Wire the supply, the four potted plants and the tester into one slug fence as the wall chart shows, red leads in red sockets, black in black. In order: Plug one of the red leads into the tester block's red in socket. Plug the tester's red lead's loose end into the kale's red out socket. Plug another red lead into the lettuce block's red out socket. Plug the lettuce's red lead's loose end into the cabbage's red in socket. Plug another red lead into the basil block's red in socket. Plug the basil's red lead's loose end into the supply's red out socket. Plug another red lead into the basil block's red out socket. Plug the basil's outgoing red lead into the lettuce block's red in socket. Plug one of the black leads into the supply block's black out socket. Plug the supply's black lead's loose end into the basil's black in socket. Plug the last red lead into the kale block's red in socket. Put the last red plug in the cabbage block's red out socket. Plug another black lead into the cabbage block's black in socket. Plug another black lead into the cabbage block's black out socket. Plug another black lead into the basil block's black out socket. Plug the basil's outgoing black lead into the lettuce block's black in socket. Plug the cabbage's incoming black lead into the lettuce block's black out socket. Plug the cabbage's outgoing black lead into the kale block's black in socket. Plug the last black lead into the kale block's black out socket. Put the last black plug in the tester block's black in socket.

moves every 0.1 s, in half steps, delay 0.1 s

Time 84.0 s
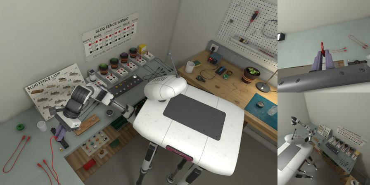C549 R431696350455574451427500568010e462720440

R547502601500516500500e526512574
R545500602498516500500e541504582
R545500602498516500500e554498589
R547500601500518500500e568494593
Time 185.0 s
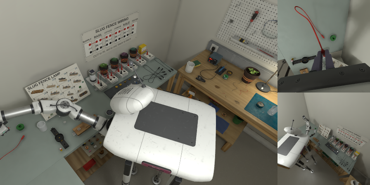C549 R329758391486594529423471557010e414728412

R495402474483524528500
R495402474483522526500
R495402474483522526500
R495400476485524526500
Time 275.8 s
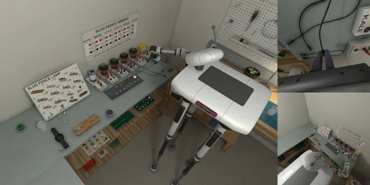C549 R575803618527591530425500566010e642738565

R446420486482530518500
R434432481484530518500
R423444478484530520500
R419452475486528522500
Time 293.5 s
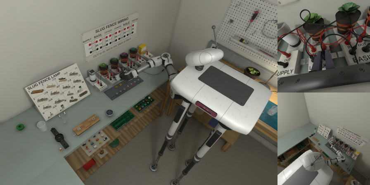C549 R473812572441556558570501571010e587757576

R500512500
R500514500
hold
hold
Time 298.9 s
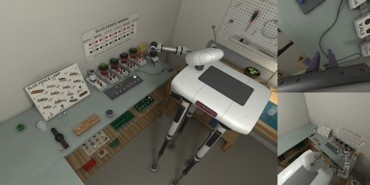C549 R568796598516598508453500588024e644736563

R575512544516472478500
R573518542518472478500
R571526541518472480500
R562540537518472482500
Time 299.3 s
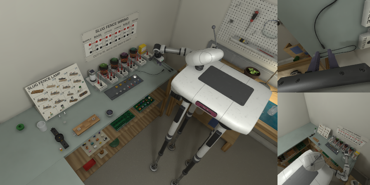C549 R584799607528593523436500577024e650734559

R549556529518472484500e535536490
R534556520517478486500e532552499
R521542512511486493500e520540500
R513524507
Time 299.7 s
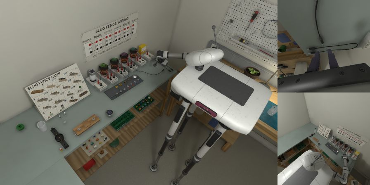C549 R595809614533585540422500563024e657740556

R504510502502498500500
hold
hold
R500500500
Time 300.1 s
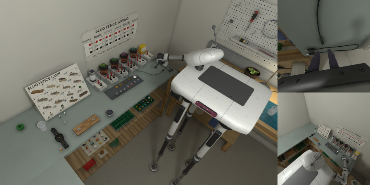C549 R597812614533584543421500561024e659742556

R502512502
R502538502
R502554502500498500500
R502556500
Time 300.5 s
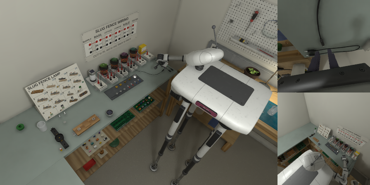C549 R597816615533584543421500561024e659744557

R502546500500498500500
R500534500
R500520500
hold
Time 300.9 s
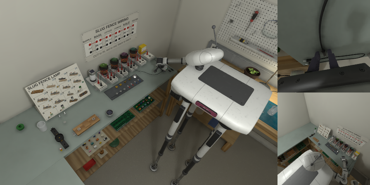C549 R598825615533584544420500560024e658748558

R500506500500500500476
hold
hold
hold
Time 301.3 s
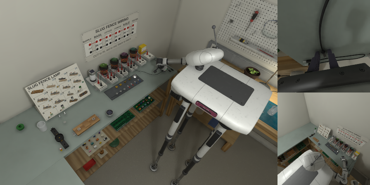C549 R598826615533583544420500560022e658748558

hold
hold
R500502502498502502500
R498496502496504502500
R498480502493510507500
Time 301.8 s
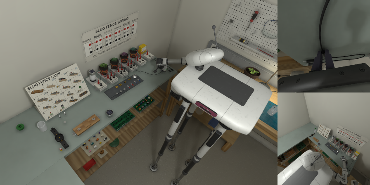C549 R598826615533584544420500560010e658748558

R498460502485518512500
R500446502482524516500e502494496
R498442502480528518500
R496442502482530518500
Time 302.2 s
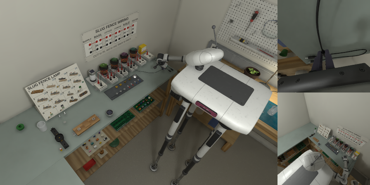C549 R597818615530590532427500569010e659747558

R490442505482528518500
R483446508484528520500
R473450511484528522500
R465458512486528522500
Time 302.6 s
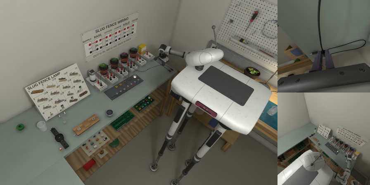C549 R595806616522596515444500583010e658746558

R457464515488528523500
R453472515488530523500
R452476517491528525500
R450480518493528525500
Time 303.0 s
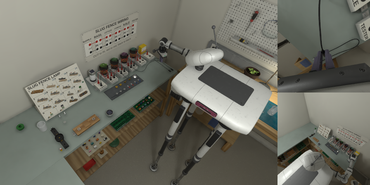C549 R587798619507600502462500593010e653747561

R450484518493528525500
R448486518493528525500
R448486518495528527500
R448486518497528526500
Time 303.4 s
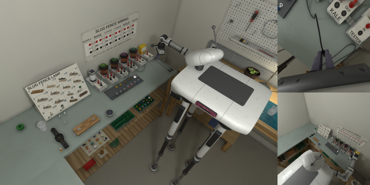C549 R576795623489599497482501598010e649750565

R448486518499530526500
R448486518501530526500
R450486518501528528500
R450486518503528528500
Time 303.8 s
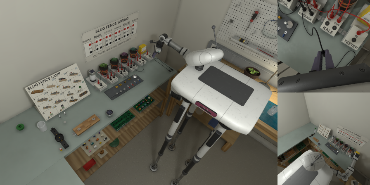C549 R565792627470595501503500600010e648753566

R450486518503528528500
R449486516505528528500
R449486516507528525500
R449490516509530525500
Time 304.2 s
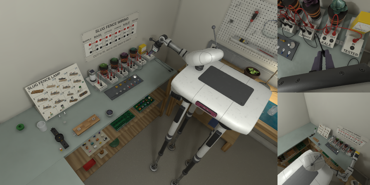C549 R554789630453587511523501597010e648757566

R447494516509530525500
R450504518511528525500
R451512515513528525500
R459526512513528525500e508532497
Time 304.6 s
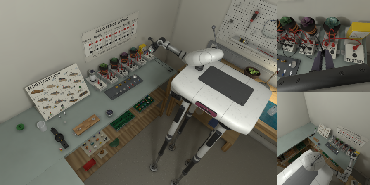C549 R544788634442577528543500590010e649761566

R471540509515528523500
R485550506515528523500
R494554501516528520500e517568486
R498554498514524517500e511574487
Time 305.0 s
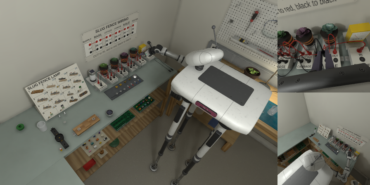C549 R537796636438563547561500579010e652768565

R500552498509514511500e507564487
R502544500505506506500e501542492
R500532500
R500518500
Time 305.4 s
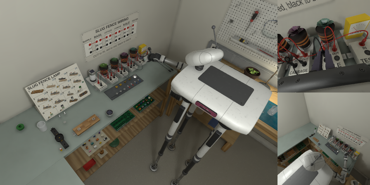C549 R537806636439554559570500572010e653781562

hold
hold
hold
R500508500498502496500
R498516500495502494500
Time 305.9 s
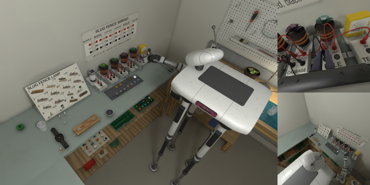C549 R537808636439553559570500572010e653783562

R498516500496500496500
R500512500
R502512500
R500512500
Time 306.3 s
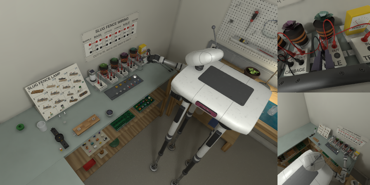C549 R537811636441556558570500571010e652782563

R500512500
R500516500
R500516502
R500516502
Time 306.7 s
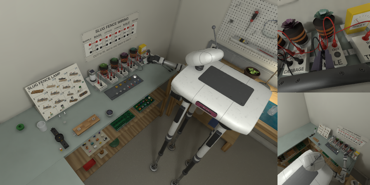C549 R537813636441556558570500572010e652784562

hold
hold
hold
R500518502
R500526502
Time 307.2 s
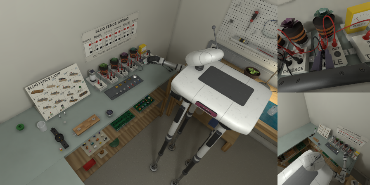C549 R537814636440556558570500572010e652785562

R500530502
R500532502
hold
hold
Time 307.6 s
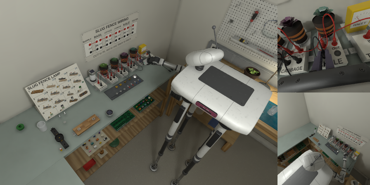C549 R537815636440554559570500572010e653787561

R500514502
R500504502
R500502502
R500500502
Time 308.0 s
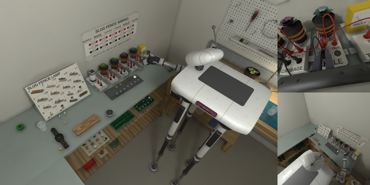C549 R537815636440555558570500572010e652786561

R500498502
hold
hold
R500498502500500500514
hold
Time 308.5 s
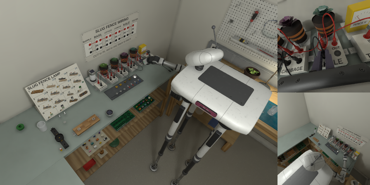C549 R537815636441557557570500571010e652785562

hold
hold
hold
hold
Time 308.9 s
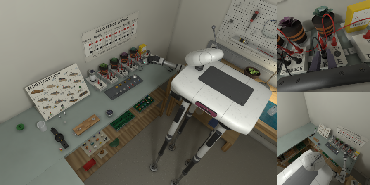C549 R537815636441557557570501571024e652785562

R504498496
R509492489
R520482482e521484490
R531470470498500498500
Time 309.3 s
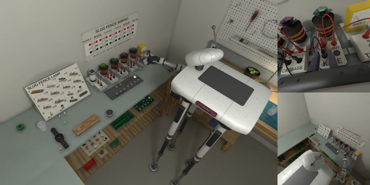C549 R538814635441557558570500571024e653785561

R540462463491500491500
R542456461484500482500
R540452461477502474500
R538450464473502473500
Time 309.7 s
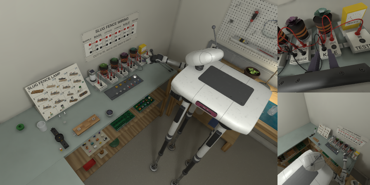C549 R545807628445563554570500571024e659775559

R539450466473500471500
R543452469473500471500
R552460474473502473500
R562472479473502473500
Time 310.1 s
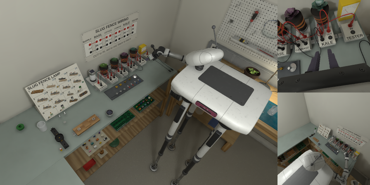C549 R554796621460582541571500570024e659757559

R569484486473500473500
R571494490471500473500
R574502494471502473500
R576508498473502473500
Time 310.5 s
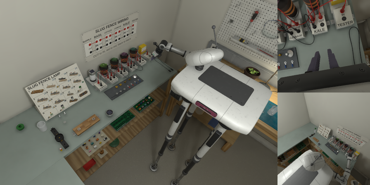C549 R567792617476594524572500570024e658748558

R576512500473502473500
R574512500473502473500
R574512498473500473500
R574512498473500473500
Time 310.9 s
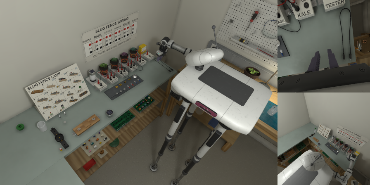C549 R583794616495600504573501568024e657744558

R574516498473502473500
R572520498473502473500
R570526498473502473500e475494515
R568534499473502473500e469488515
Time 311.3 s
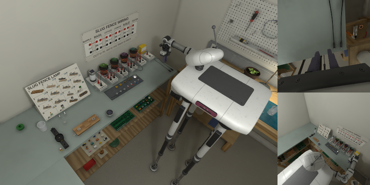C549 R599798616514598484574501568024e653742560

R558546500473500473500e460490520
R546556499473500475500e454500525
R532552499478500480500e460510524
R520538500487500487500e475510515
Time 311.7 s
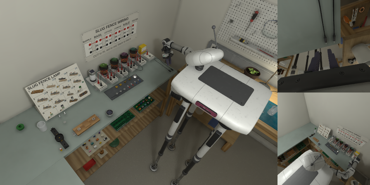C549 R611807615531588465574501567024e646741564

R512520499495500492500e489506507
R504508500e496498500
hold
hold
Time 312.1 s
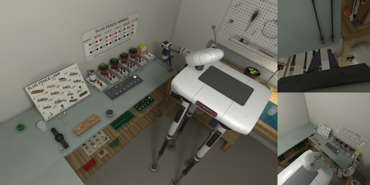C549 R614812615536584459575500567024e642743566

hold
R502524498500504500500
R504550498500506500500
R506560497500506500500
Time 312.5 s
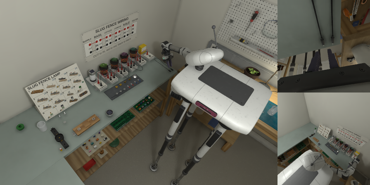C549 R614814615536584459575500566024e642743567

R504554498500506500500
R502540498
R500526500
R500512500
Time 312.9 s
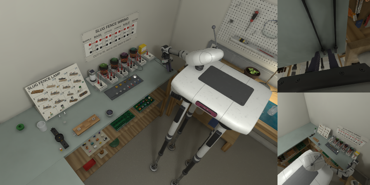C549 R615825614534584457578500563024e643749568

hold
R500508500500500502476
hold
hold
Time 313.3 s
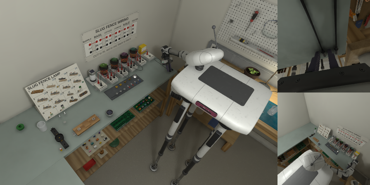C549 R615825614534584458578500563024e643750568

hold
hold
hold
hold
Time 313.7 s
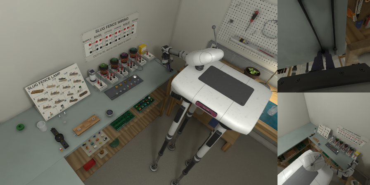C549 R616825615534584458578500563011e643750568

hold
R498502496
R498490496502498504500
R498466498509498509500
